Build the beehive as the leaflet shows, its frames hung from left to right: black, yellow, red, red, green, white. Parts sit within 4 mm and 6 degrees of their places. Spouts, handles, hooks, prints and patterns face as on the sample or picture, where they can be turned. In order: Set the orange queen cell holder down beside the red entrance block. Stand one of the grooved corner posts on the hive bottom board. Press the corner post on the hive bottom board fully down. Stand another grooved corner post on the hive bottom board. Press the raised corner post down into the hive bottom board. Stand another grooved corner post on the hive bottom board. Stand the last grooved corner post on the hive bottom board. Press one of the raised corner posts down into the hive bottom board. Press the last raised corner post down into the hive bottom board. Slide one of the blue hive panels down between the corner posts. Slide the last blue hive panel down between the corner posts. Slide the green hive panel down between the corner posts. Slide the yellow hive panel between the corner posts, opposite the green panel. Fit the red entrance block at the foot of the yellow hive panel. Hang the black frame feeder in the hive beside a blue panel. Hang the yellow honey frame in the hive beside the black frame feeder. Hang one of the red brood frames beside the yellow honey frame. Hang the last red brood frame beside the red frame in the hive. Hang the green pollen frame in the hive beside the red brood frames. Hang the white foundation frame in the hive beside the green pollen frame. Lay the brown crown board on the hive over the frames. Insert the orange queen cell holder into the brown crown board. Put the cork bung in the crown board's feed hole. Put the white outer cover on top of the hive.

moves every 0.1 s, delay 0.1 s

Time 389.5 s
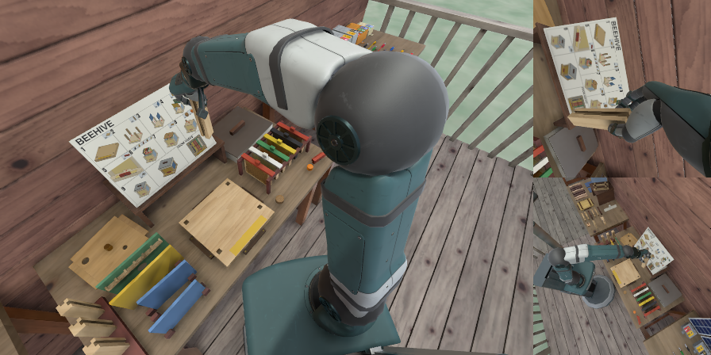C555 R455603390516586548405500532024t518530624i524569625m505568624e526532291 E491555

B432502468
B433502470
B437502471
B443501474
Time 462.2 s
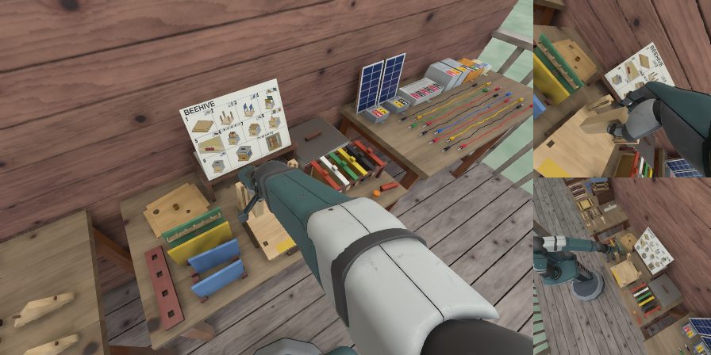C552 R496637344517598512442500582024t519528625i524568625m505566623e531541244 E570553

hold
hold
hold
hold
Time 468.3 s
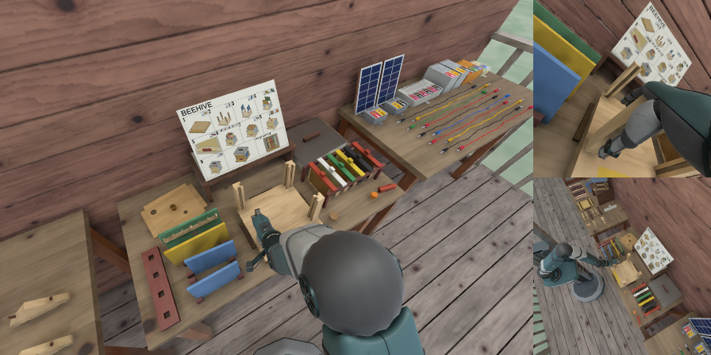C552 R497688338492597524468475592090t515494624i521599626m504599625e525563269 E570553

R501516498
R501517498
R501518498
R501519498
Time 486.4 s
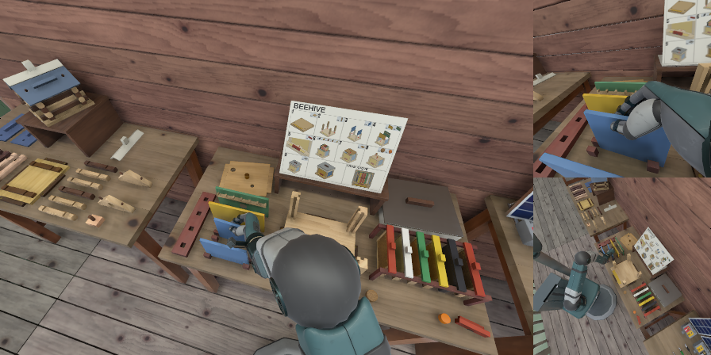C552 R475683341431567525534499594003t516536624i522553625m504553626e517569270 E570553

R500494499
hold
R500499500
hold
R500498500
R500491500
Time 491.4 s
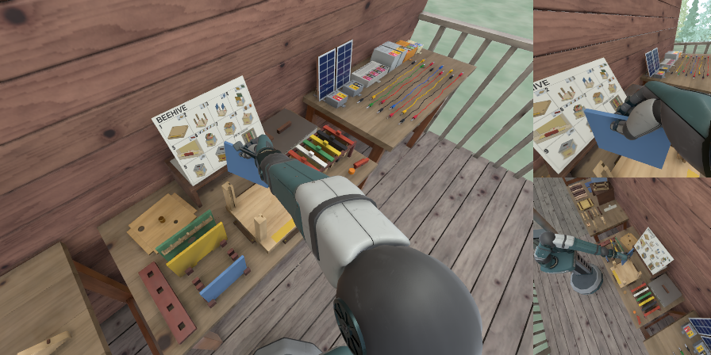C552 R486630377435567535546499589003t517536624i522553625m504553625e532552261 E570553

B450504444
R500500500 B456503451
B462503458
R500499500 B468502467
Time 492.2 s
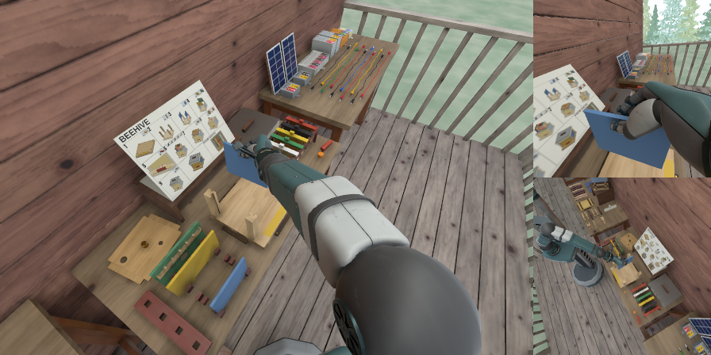C552 R486630377435567535546499589003t517536624i522553625m504553625e531552260 E570553

hold
hold
hold
hold
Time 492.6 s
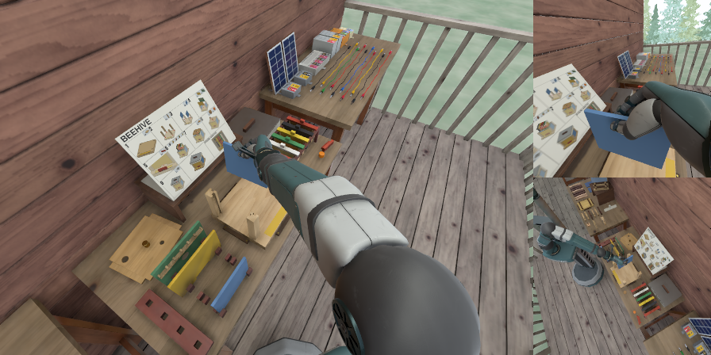C552 R485630377435567534546499589003t517536624i522553625m504553625e530552260 E570553

hold
hold
hold
hold
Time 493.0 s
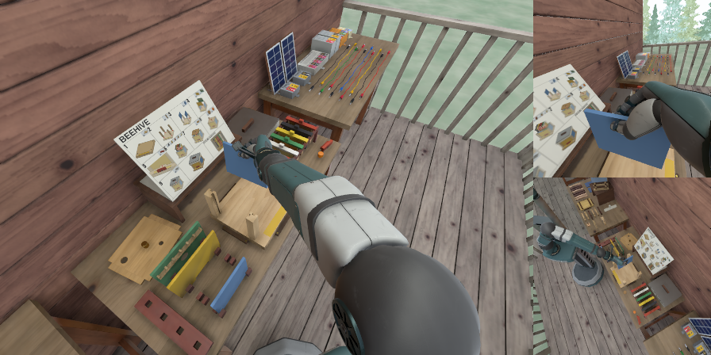C552 R485630377435567534546499589003t517536624i522553625m504553625e530552260 E570553

R501499501
R504500507
R509500516500502499500
R515501527501503499500
R520501536502503499500
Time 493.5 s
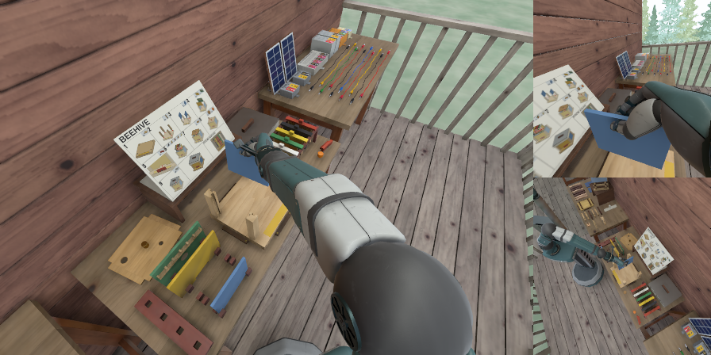C552 R487630381435568535547499588003t517536624i522553625m504553625e531554262 E570553

R522501541502504499500
R523502542501504499500
R522506538501503498500
R519511532501502498500
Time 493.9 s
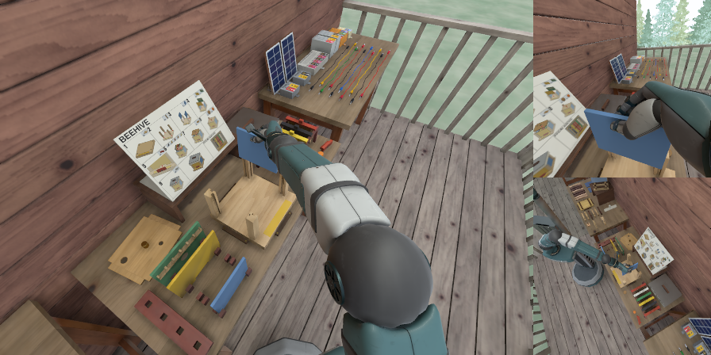C552 R495631397438568539551497586003t517536624i522553625m504553625e532564271 E570553

R512515519501502499500
R505515507501501500500
R502509500
hold
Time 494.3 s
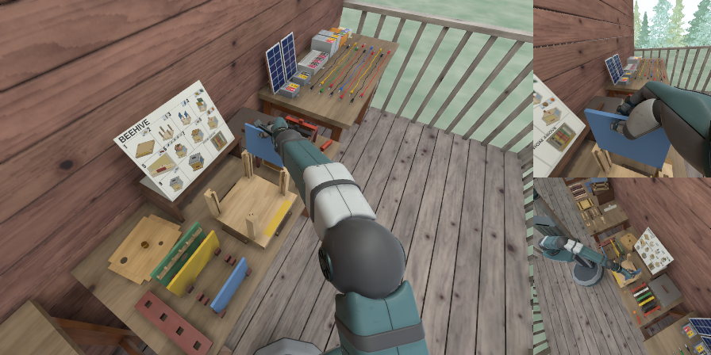C552 R500636406440569541553496585003t517536624i522553625m504553625e533573277 E570553

hold
hold
hold
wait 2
R499502501500499499500
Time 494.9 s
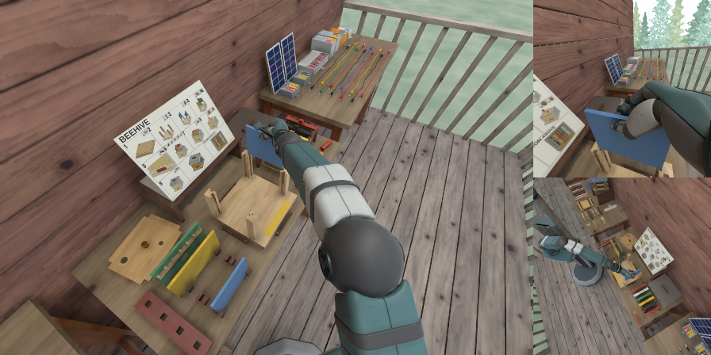C552 R500638406440569541553495585003t517536624i522553625m504553625e533573277 E570553

R499504501499499498500
R499505501
R500504500
R500504499
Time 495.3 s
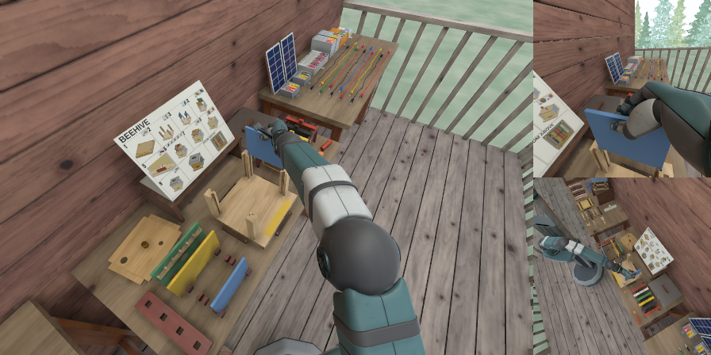C552 R500639406441570540552495585003t517536624i522553625m504553625e533575278 E570553

R500505499
R500506500
R500506500
hold
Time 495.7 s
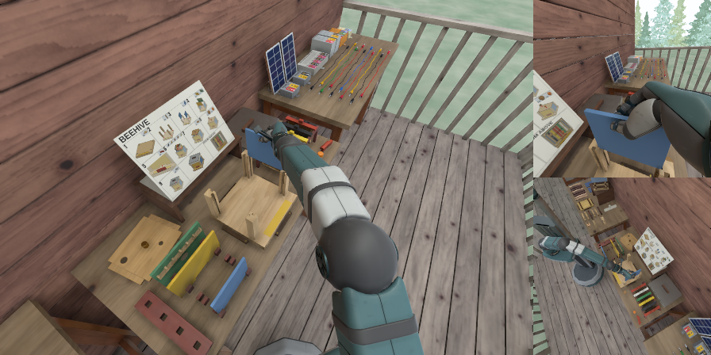C552 R500642406441570540552495585003t517536624i522553625m504553625e533576279 E570553

hold
hold
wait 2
R501507499
R501515499
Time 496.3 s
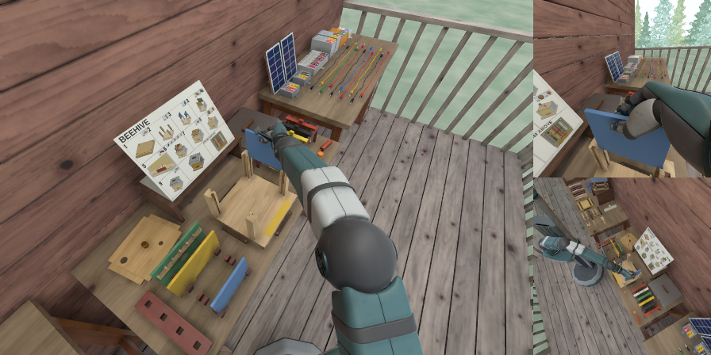C552 R499642406441570540552495585003t517536624i522553625m504553625e533576279 E570553

R500521499
R500522499
R500527499
R501530500
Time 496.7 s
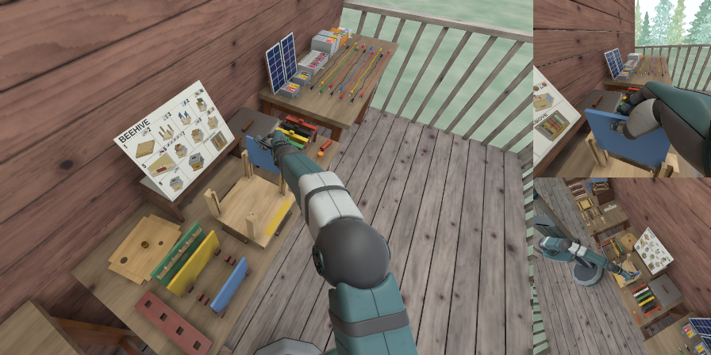C552 R500651406441570540552495585003t517536624i522553625m504553625e533580280 E570553

R501534500
R500534500
R500534499
R501532499
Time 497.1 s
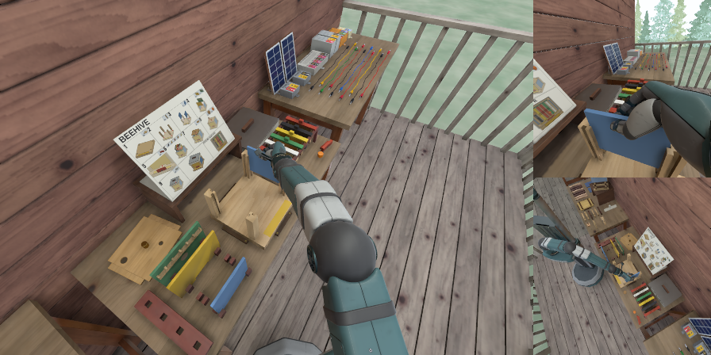C552 R500665406441570540552495585003t517536624i522553625m504553625e532588283 E570553

R501526500
R501518500
R501513499500500499500
R500510500
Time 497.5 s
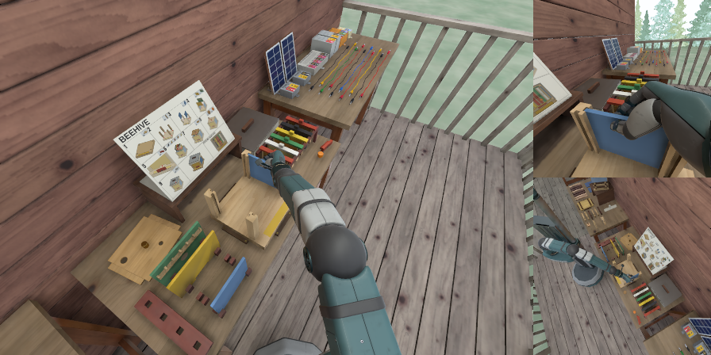C552 R500676406441570540552495585003t517536624i522553625m504553625e532595286 E570553

R500505500
R500501500
hold
R501500500500500500500
hold
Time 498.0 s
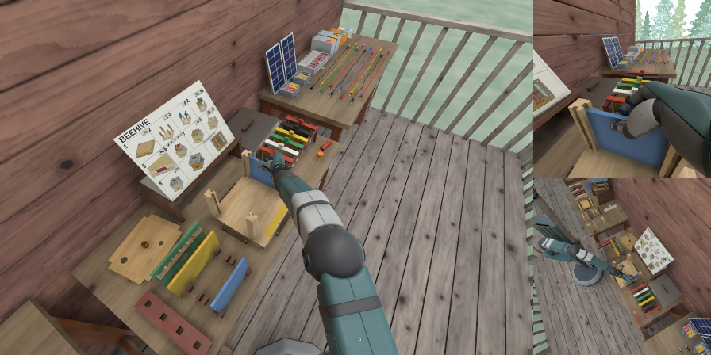C552 R500678406441570540552495585003t517536624i522553625m504553625e532597286 E570553

hold
Rt502516494i499490496m500493497
Rt499500500i500499500m500499500
Rt500498500i500502500m500502500
Rt500497500i500504500m500504500
Rt500491499i500512499m500508498
Rt499487500i499516500m500515500
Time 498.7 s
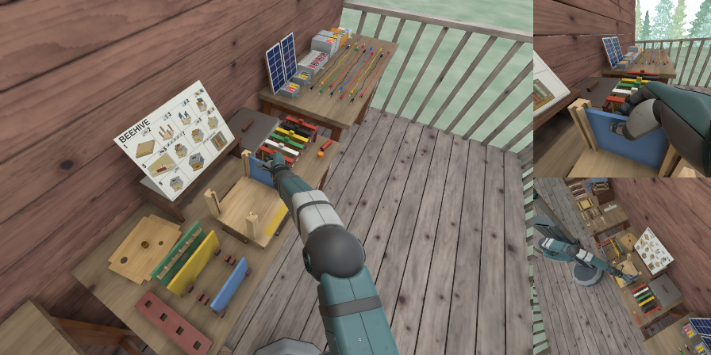C552 R500678406441570540552495585008t517532624i522555625m504555626e532597286 E570553

Rt499493500i499511500
Rm500508501
Rt499502500m500502500
hold
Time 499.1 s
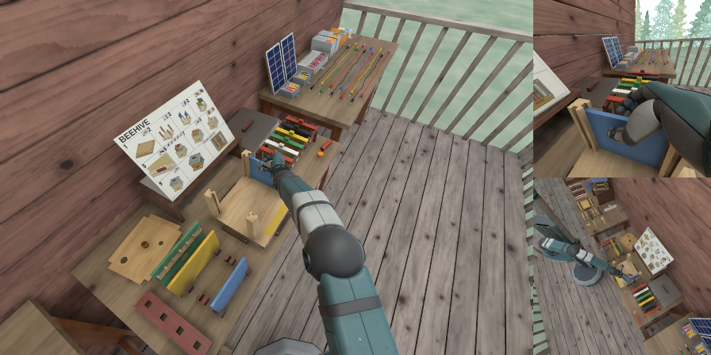C552 R500678406441570540552495585031t516523624i521569625m504569626e532597286 E570553

hold
hold
R500494499
R500485499
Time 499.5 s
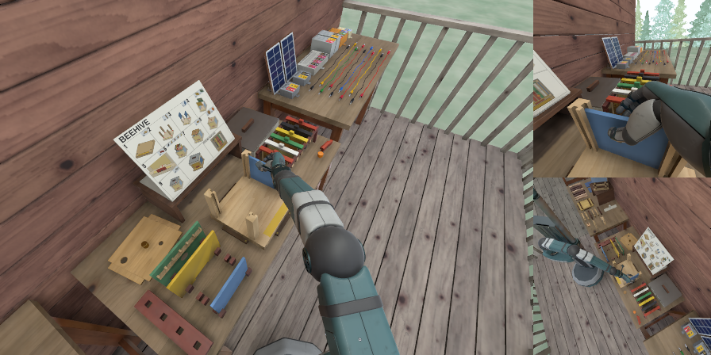C552 R500678406441570540552495585030t515524624i521569625m504569626e532597286 E570553

R500476499
R499471497
R497473484500499500500
R495482464499498500500
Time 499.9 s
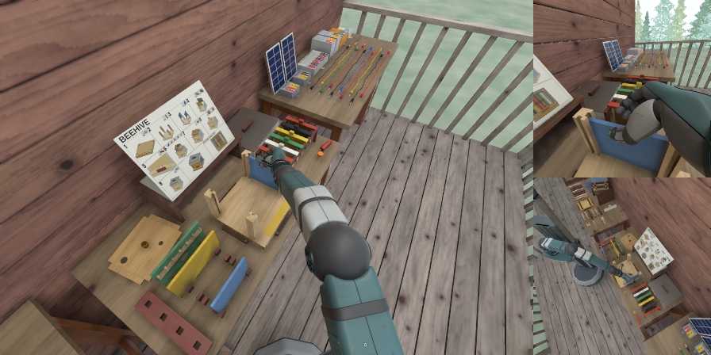C552 R500669406441570540552495585030t515525624i521569625m504569626e532591284 E570553

R493491449499498500500
R491496444499497500500
R490498443499497500500
R490498443498497500500
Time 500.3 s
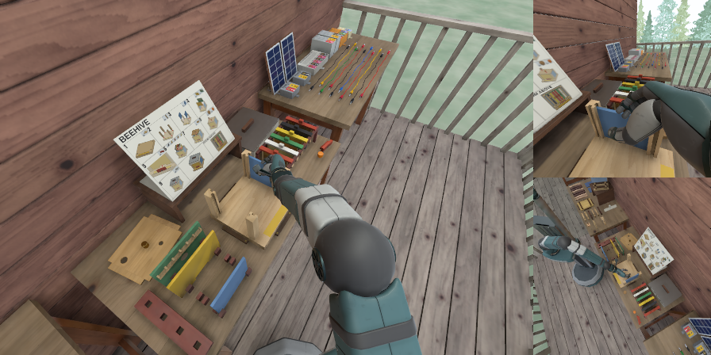C552 R498664388440570538549495587030t515525624i521569625m504569626e531573277 E570553

R489497443498496500500
R489497443498496500500
R489498443498496500500
R489498443498495500500
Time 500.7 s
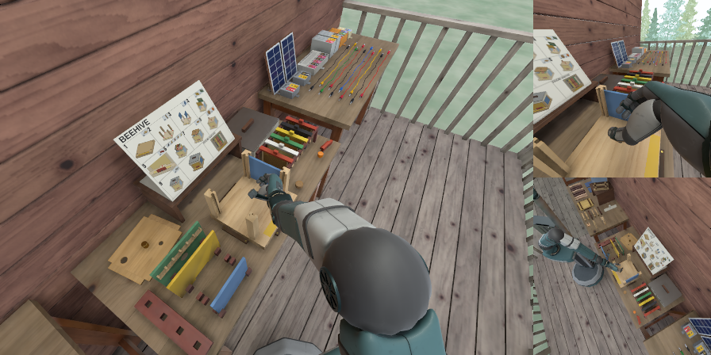C552 R495663364438571534545497589030t515525624i521569625m504569626e530559267 E570553

R489497443499495500500
R489497442499495500500
R489498444498495500500
R489498445498494499500
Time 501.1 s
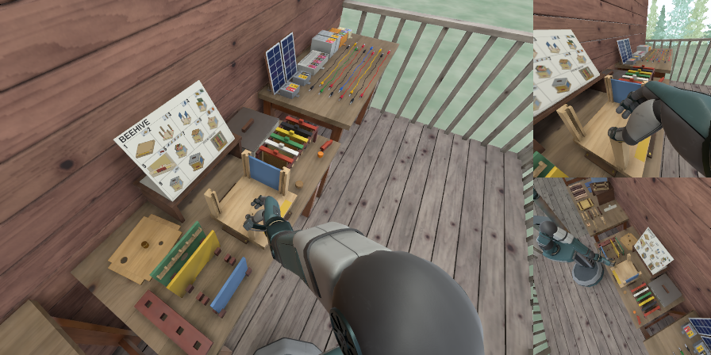C552 R491662341437571529540498592030t515525624i521569625m504569626e529550257 E570553

R491498452499495499500
R492498463499496500500
R494499478499497500500
R496500490
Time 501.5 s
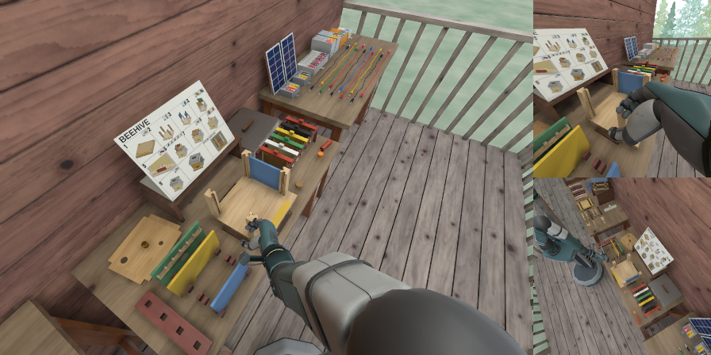C552 R489661321435572524534499594030t515525624i521569625m504569626e529544249 E570553

hold
hold
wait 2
B500500500
B503500504
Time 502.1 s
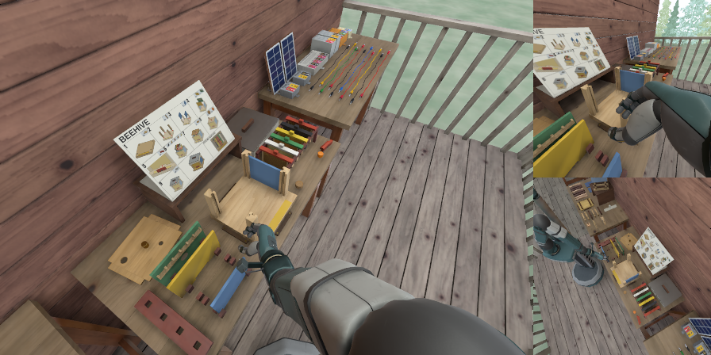C552 R488661318435573523532499595030t515525624i521569625m504569626e528544248 E570553

B508500511
B514500518
B519500522
R500500500 B525500527
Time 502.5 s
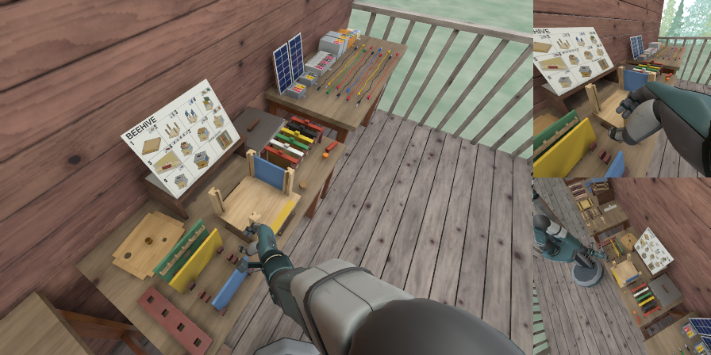C552 R488661318435573523532499595030t515525624i521569625m504569626e528544248 E570553

B531501534
B537501541
R500500500 B541501547
B545501553
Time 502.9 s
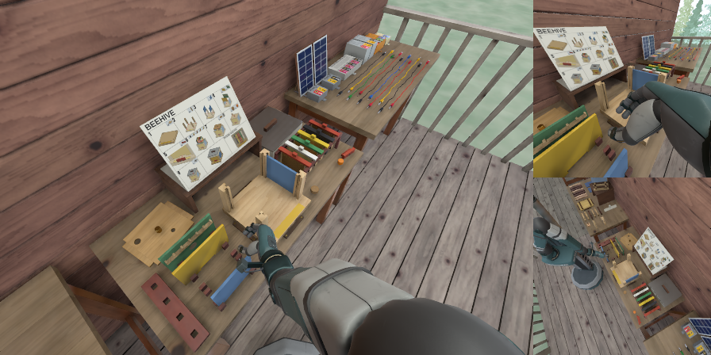C552 R488661319435573523532499595030t515525624i521569625m504569626e528544248 E570553

B549501560
B553502566
R500500500 B556502573
B558503578
